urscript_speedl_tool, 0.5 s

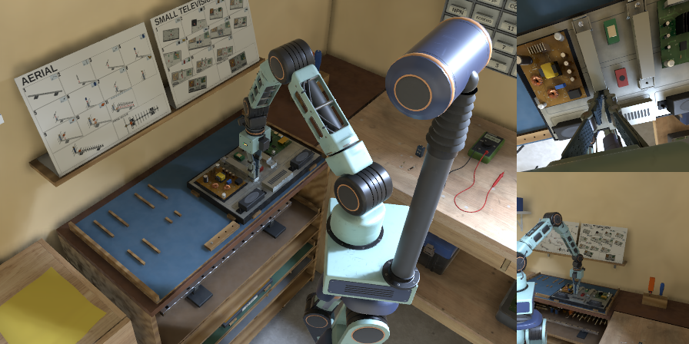R 3 1228 1340, -1 100 1, 66 0 75, 7. Base. Camera 1299, 1 68 74, 100 -1 0

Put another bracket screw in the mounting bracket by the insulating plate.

speedl(in_tool([-0.002, -0.001, -0.011, 0.00, 0.00, 0.00]), a=5)
rq_move(255)
set_base([0.000, 0.000, 0.000])
